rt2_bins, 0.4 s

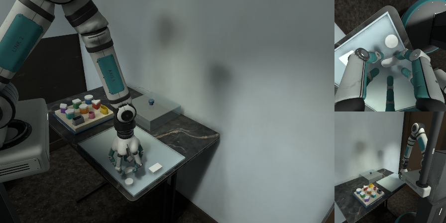R 410 5 800, 0 0 -100, -47 88 0, 60, tips 0 -38 146, 36 -12 146, 22 30 146, -22 31 146, -36 -11 146. Base. Camera 255 -662 1455, 37 77 -51, 91 -41 4

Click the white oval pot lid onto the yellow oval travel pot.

0 129 128 111 128 127 128 160 128 128 128 127 129 128 127 127 128 128 128 128 128 128 128 128 128 128
